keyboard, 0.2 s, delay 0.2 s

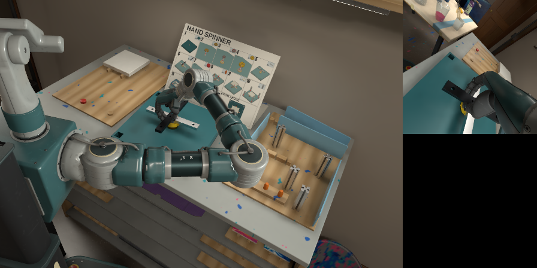R -52 757 876, 4 100 5, -89 1 45, 18, tips 15 29 124, 24 62 125, 7 63 126, -10 42 56, -22 41 51. Base. Camera 1708, 6 68 73, 100 -9 0

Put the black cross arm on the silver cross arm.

> f5 s1 x15
